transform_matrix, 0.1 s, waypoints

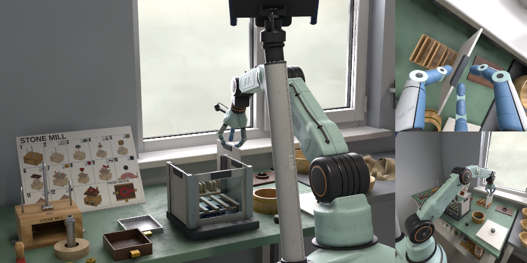R 708 -163 190, 42 -6 -91, -12 -99 1, 38, tips 0 -27 146, 23 14 147, -23 13 146. Base. Camera -1037 1006 665, 85 -49 -20, -51 -86 -2
matrix: 0.900 -0.117 0.421 0.708 -0.102 -0.993 -0.058 -0.163 0.425 0.009 -0.905 0.190; gripper: 0.038; thumb: 0.000 -0.027 0.146; index: 0.023 0.014 0.147; middle: -0.023 0.013 0.146
base: 0.000 0.000 0.000

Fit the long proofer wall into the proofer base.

matrix: 0.895 -0.126 0.429 0.714 -0.107 -0.992 -0.069 -0.162 0.434 0.016 -0.901 0.176; gripper: 0.039; thumb: 0.000 -0.027 0.147; index: 0.022 0.013 0.146
base: 0.000 -0.001 0.000
